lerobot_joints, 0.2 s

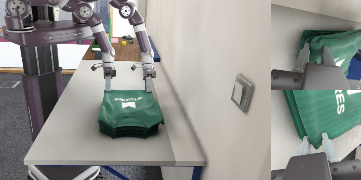R joints -65 72 29 54 -48 48 60, 342 120 86, 41 -41 -82, 57 -58 58, 30. L joints 27 60 53 46 77 35 -53, 508 281 84, 41 -41 -82, 58 -58 58, 30. Torso joints 899. Base. Camera 1201 -712 632, -57 71 -41, 77 64 5
{"right_j1.pos": -64.6, "right_j2.pos": 72.5, "right_j3.pos": 29.4, "right_j4.pos": 54.5, "right_j5.pos": -47.6, "right_j6.pos": 47.8, "right_j7.pos": 60.4, "right_grip.pos": 32, "left_j1.pos": 27.1, "left_j2.pos": 60.0, "left_j3.pos": 53.1, "left_j4.pos": 45.9, "left_j5.pos": 76.7, "left_j6.pos": 34.6, "left_j7.pos": -52.7, "left_grip.pos": 32, "t1.pos": 898.9, "forward.pos": 0.0, "left.pos": 0.0, "turn_left.pos": 0.0}

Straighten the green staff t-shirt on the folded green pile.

{"right_j1.pos": -64.8, "right_j2.pos": 71.9, "right_j3.pos": 29.5, "right_j4.pos": 54.9, "right_j5.pos": -47.4, "right_j6.pos": 47.9, "right_j7.pos": 60.4, "right_grip.pos": 32, "left_j1.pos": 27.2, "left_j2.pos": 59.3, "left_j3.pos": 53.2, "left_j4.pos": 46.4, "left_j5.pos": 76.5, "left_j6.pos": 34.5, "left_j7.pos": -52.6, "left_grip.pos": 32, "t1.pos": 898.9, "forward.pos": 0.1, "left.pos": 0.0, "turn_left.pos": 0.0}
